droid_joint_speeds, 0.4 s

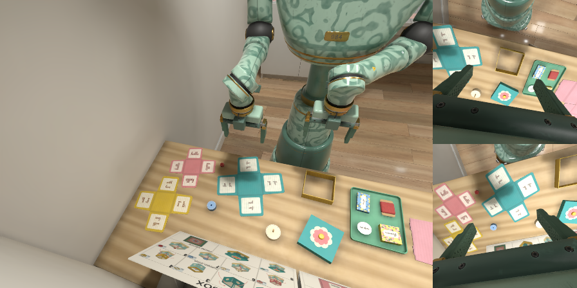R joints 3 -3 -3 97 42 -125 47, 354 -210 282, 0 0 -100, 0 100 0, 110. L joints 3 -1 -39 94 42 -120 80, 283 35 264, 0 0 -100, 0 100 0, 110. Torso joints 694. Base. Camera 804 -59 859, -54 -31 -78, -33 93 -14

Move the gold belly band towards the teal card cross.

[0.00, -0.01, 0.00, 0.00, 0.00, -0.01, 0.00, 0.00, 0.11, 0.10, -0.13, 0.01, 0.09, 0.08, 0.06, 0.00, -0.003, 0.000, 0.000, 0.000]
